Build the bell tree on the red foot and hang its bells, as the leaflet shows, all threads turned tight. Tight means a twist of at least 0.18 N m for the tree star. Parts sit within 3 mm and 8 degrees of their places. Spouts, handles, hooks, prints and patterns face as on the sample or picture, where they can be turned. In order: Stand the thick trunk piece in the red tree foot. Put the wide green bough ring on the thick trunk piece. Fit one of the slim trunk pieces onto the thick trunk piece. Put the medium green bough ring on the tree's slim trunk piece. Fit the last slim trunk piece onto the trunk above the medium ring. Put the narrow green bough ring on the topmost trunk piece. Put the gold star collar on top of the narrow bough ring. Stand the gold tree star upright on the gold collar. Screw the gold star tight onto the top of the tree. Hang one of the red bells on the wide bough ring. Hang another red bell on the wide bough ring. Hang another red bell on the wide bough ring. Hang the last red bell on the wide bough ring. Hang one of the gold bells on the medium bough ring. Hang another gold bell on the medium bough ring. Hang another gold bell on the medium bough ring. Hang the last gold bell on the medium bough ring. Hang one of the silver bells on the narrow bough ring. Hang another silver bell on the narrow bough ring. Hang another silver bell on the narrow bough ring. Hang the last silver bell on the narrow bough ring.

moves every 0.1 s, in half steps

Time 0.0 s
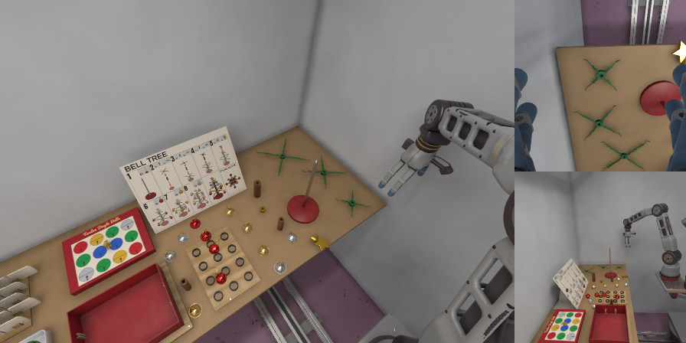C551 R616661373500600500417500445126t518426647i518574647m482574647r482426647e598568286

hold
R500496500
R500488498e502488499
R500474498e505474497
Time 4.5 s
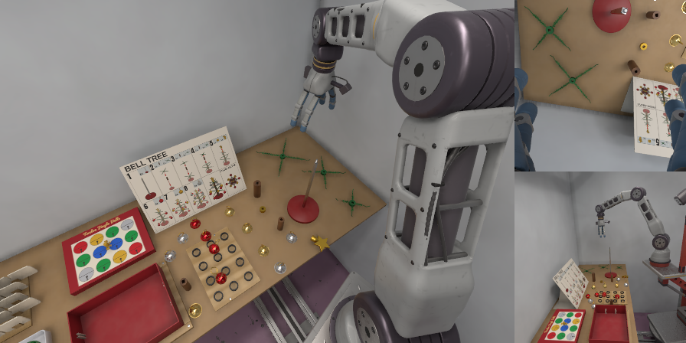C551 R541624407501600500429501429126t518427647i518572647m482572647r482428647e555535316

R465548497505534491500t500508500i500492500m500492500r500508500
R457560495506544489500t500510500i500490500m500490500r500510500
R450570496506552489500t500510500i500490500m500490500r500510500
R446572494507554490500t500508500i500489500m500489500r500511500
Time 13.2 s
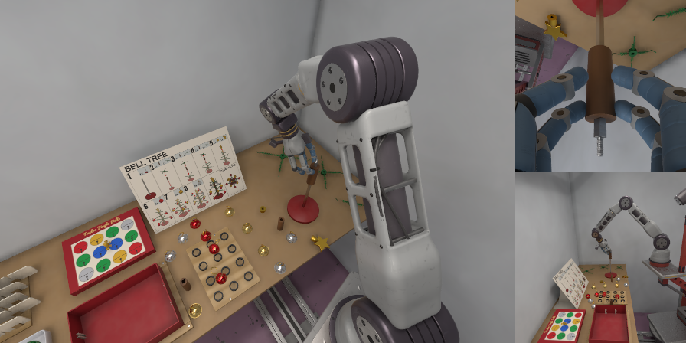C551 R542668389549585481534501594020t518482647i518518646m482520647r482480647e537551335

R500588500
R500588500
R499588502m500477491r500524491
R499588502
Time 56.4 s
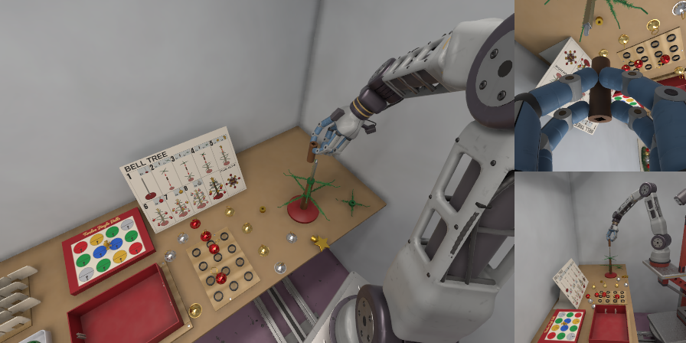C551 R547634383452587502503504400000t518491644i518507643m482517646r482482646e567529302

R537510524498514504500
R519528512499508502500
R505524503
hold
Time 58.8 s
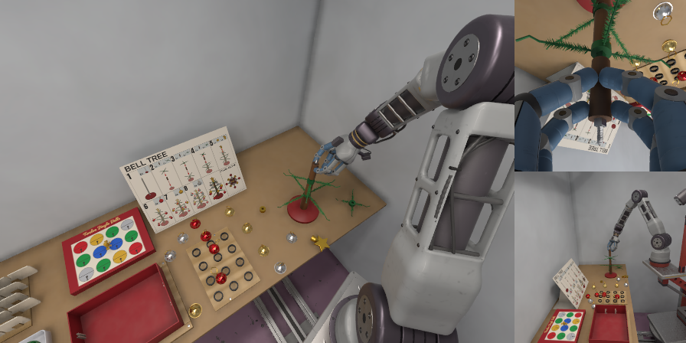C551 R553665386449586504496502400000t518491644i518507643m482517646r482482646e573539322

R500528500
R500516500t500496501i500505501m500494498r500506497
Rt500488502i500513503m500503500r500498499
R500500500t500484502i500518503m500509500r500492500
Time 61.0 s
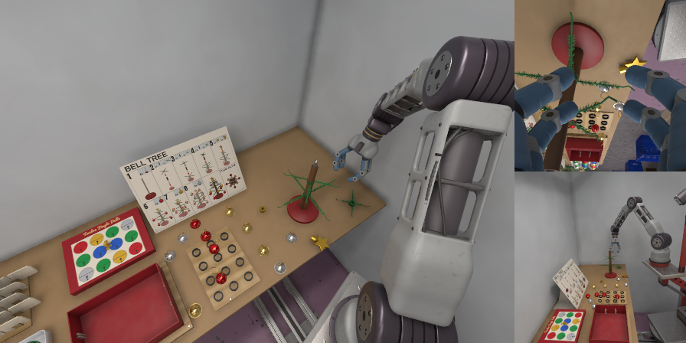C551 R580677391472593478568503427045t518469647i518531647m482531647r482469647e581552338

R556586493501436489500
R553586490498434490500
R548584494495434493500
R543578500492436494500
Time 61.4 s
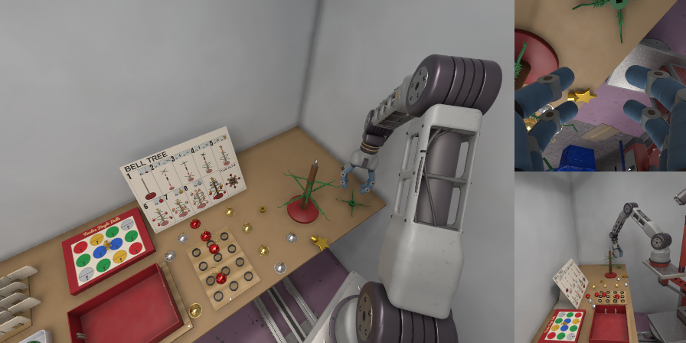C551 R590693389489594469592498462045t518469647i518531647m482531647r482469647e583564349

R533570511491436495500
R524560519488436496500
R514548530486436497500
R505542534483438498500
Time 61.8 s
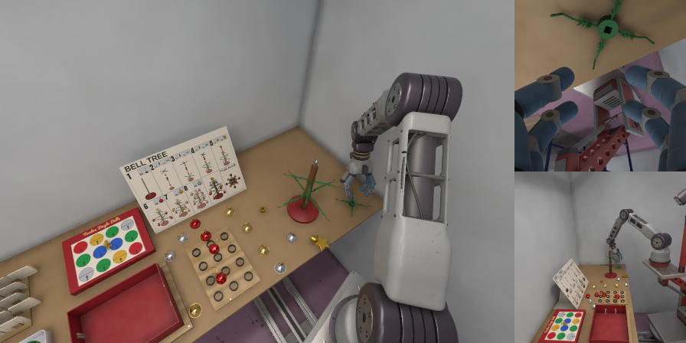C551 R598708393511591459599495514045t518469647i518531647m482531647r482469647e580578358

R503542533482444500500
R504544527481452501500
R507542513487466500500
R507536499493480501500
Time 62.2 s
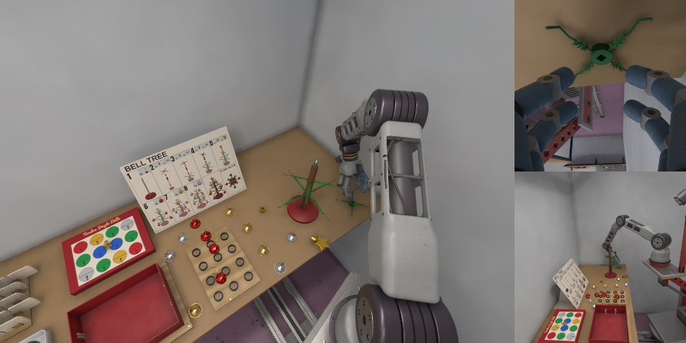C551 R599717398526585455588499548045t518469647i518531647m482531647r482469647e576591365

R506520494497492501500
R504508497
hold
R500500500
R498502499
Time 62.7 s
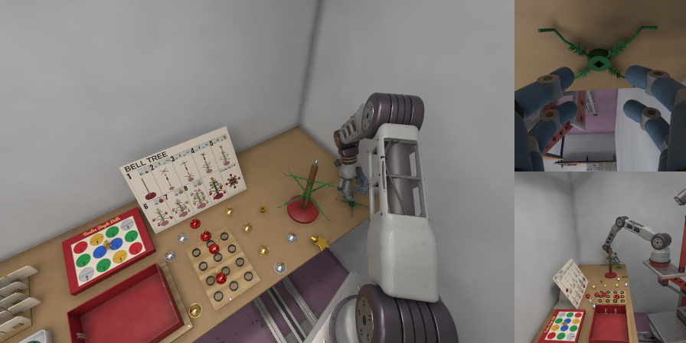C551 R600719397527585454586500551045t518469647i518531647m482531647r482469647e576593366

R504512493
R507524486
R509530482
R509532482t500502500i500498500m500498500r500502500
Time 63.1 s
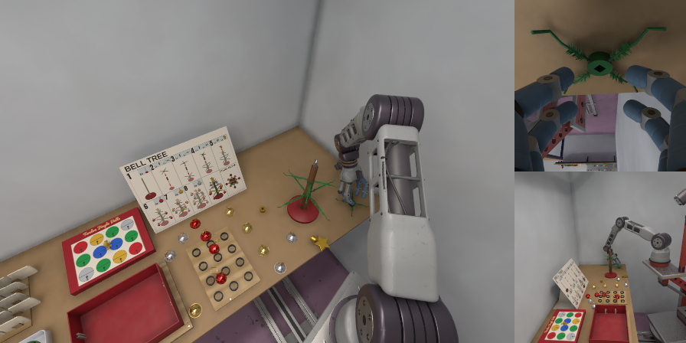C551 R601723395527585454586500551045t518469647i518531647m482531647r482469647e577595366

R509532482t500506500i500494500m500495500r500505500
R507526486t500509500i500491500m500491500r500509500
R504514493t500510500i500489500m500489500r500511500
Rt500505500i500495500m500495500r500507500
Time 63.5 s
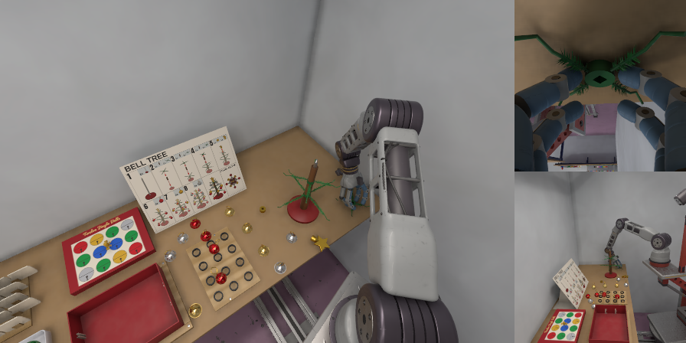C551 R603728392527585454586500551029t518478647i518523647m482523647r482477647e578597367

Rt500505500i500494500m500495500r500505500
R500502500t500502499i500497499m500497499r500502499
Rt500505498i500491497m500492497r500507497
Rt500508497i500486495m500489496r500511496
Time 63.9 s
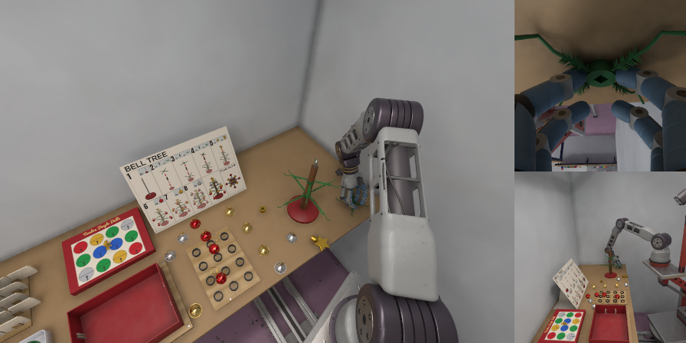C551 R603729392527585455586500551024t518481647i518521647m482517646r482483646e578597367

Ri500487496r500509497
Rt500506499i500492498m500498500r500502500
Rt500504499i500495499m500504502r500496502
hold
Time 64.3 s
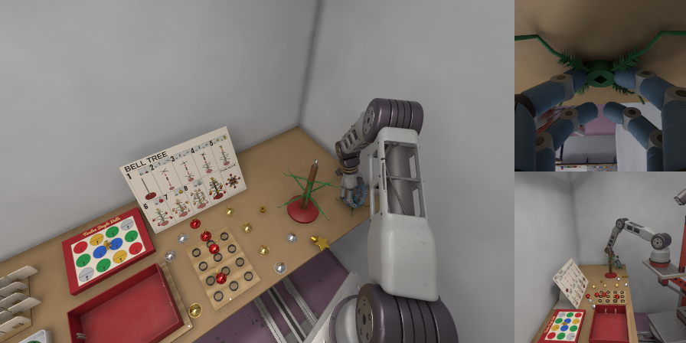C551 R603729392527585455586500551023t518481647i518520646m482511644r482489644e578597367

R501498498t500505498i500493498m500502500r500499500
R501480498t500506498i500491498m500498499r500502499
R498458499498498499500t500505498i500492498m500499499r500501499
R496432500500496500500t500504499i500494499m500502501r500498501
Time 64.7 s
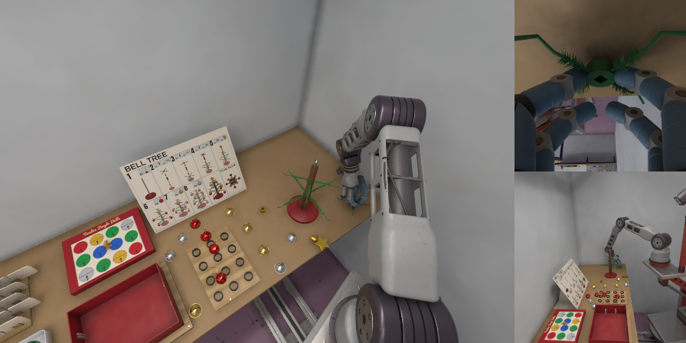C551 R603726392527585454586500551023t518481647i518520647m482512644r482488644e578594366

R490416497499492502500
R483396493499486506500i500494498m500502501
R473386490497478510500
R468378492497474510500
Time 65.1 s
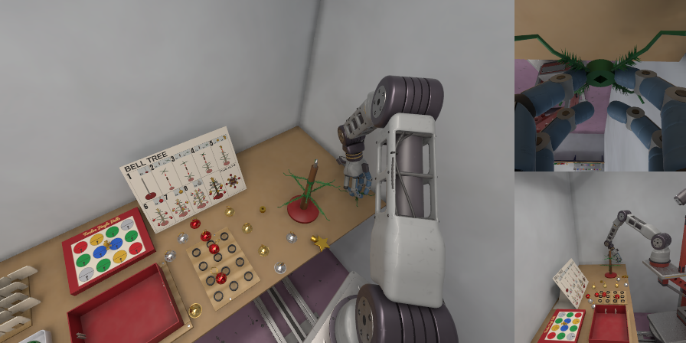C551 R600707391528585456581503558023t518481647i518520647m482514645r482486645e574576358

R461378493498470508500t500505498i500493497m500499499r500501499
R450380487497468505500t500506498i500492497m500498499r500502499
R441386483495464502500t500504499i500494499m500501500r500499500
R431394481495462497500t500505498i500493498m500499500r500501500
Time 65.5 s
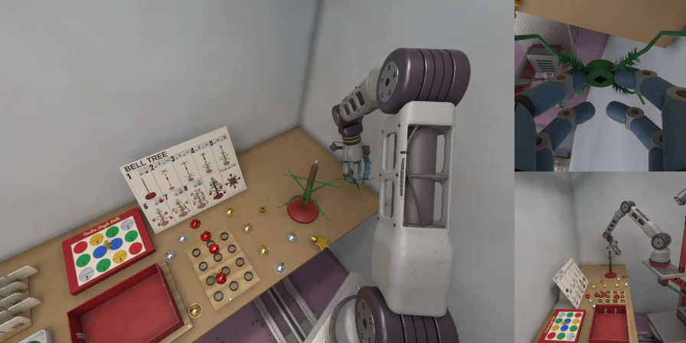C551 R589678388535586463563508577023t518481647i518520646m482513644r482487645e566557345

R420400480494462494500i500492498
R412404483496466491500i500493498m500499500
R408408490499470493500i500492498m500499500
R405410495505474496500t500506498i500490497m500498499r500502499
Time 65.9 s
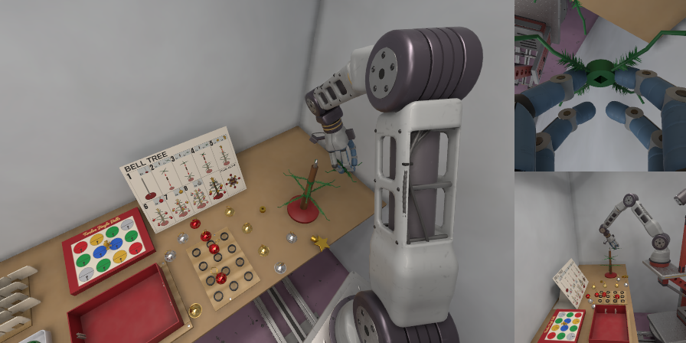C551 R572657385548583472541507591023t518481646i518520647m482513645r482487645e553544331

R405416500507480499500t500505499i500492498m500499500r500501500
R412432503507486499500t500504499i500493498m500501500r500499500
R425454505508490502500i500494498m500502501r500498501
R450492505t500505498i500493498m500501500r500499500
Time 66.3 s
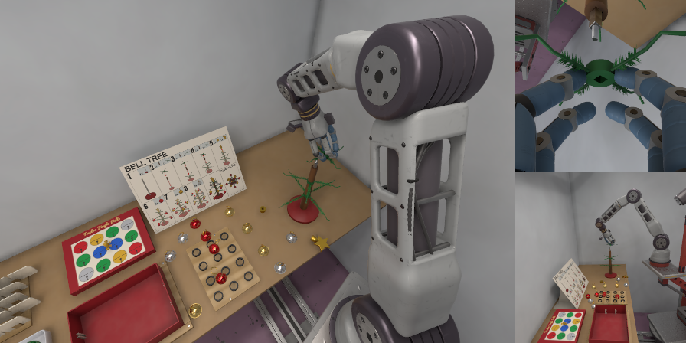C551 R553643386551585483530501595023t518481647i518520647m482513644r482487645e546539320

R477522501502498501500t500504499i500495499m500502501r500498501
R492526502
Ri500494498
R500502500
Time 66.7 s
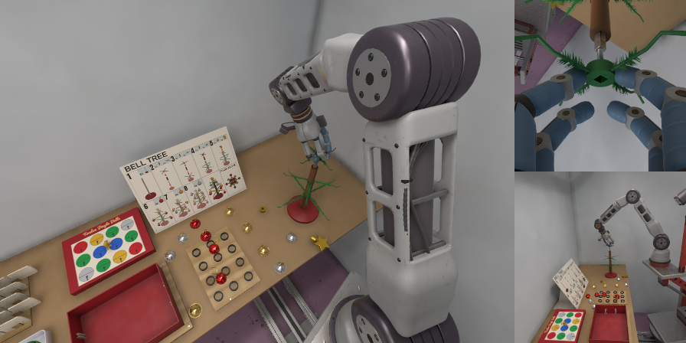C551 R550646386551585484529501596023t518481647i518521647m482514645r482486645e544540322

hold
R500502500502500501500
R500506500
R500514500
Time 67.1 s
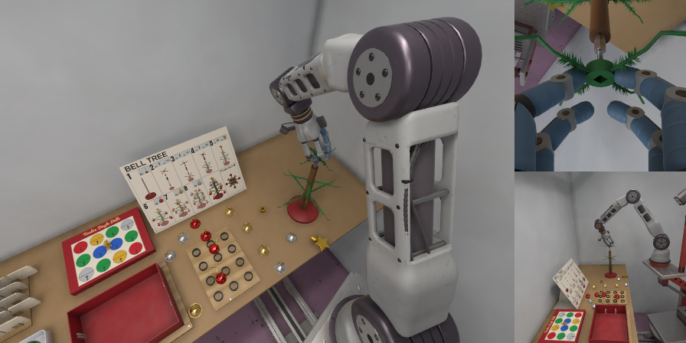C551 R550647386550585485529500596023t518481647i518520647m482514645r482486645e544540322

R500520500
R500520500
R500520500
R500520500
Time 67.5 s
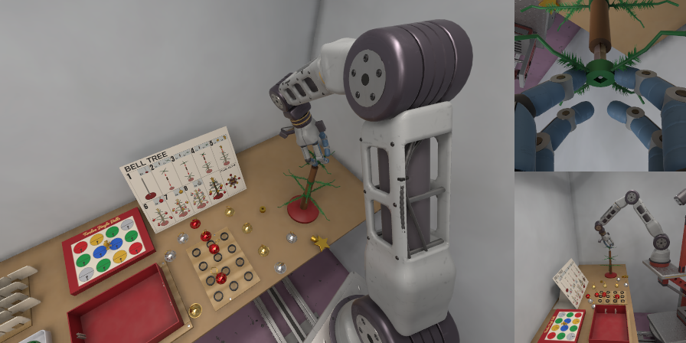C551 R550650386550585485529500596023t518481647i518520647m482514645r482486645e543541324

R500520500
R498520499
hold
R500504500
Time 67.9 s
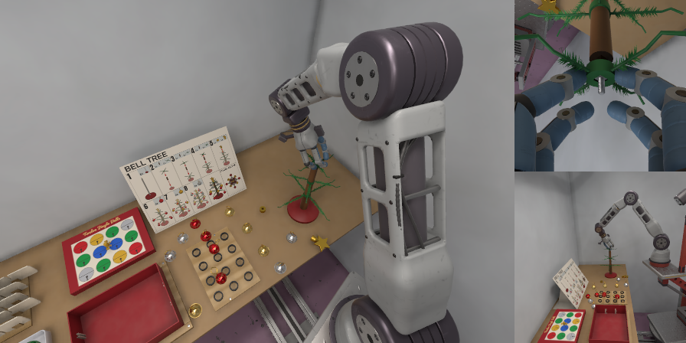C551 R550655386550585485529500596023t518481647i518520647m482514645r482486645e543542325

hold
hold
R500504500
R500510500
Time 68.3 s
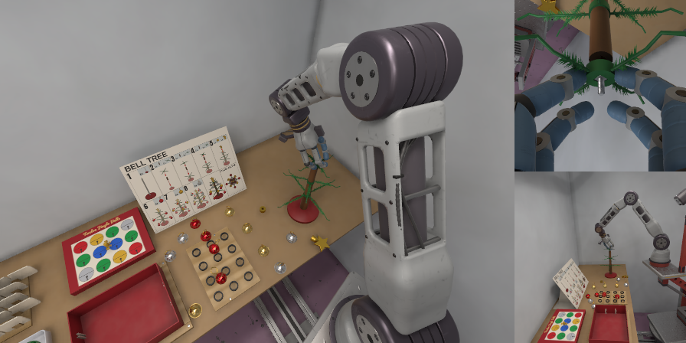C551 R550655386550585485529500596023t518481647i518520647m482514645r482486645e543543325

R500514500501498498500
R500514500t500503499i500496499
R500508500500498500500t500501500i500499500
Rt500499500i500501500
